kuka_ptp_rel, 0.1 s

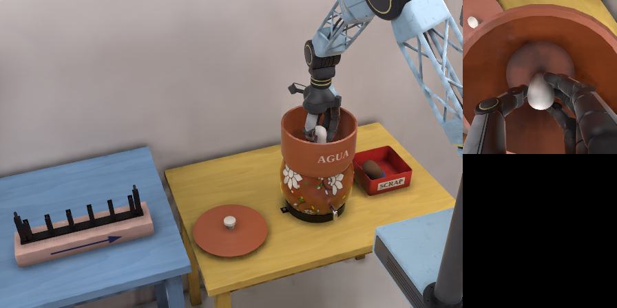R joints -32 34 -24 108 19 43 49, 674 146 278, 0 0 -100, 62 -79 0, 44, tips 0 -33 177, 30 15 179, 0 35 179, -30 13 178. Torso joints 530. Camera -663 785 1286, 78 -21 -59, -29 -96 -5

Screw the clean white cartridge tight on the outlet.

PTP_REL {A1 -1.80, A2 0.61, A3 -2.44, A4 -0.06, A5 2.05, A6 0.49, A7 8.81}
GRIP(28.8)
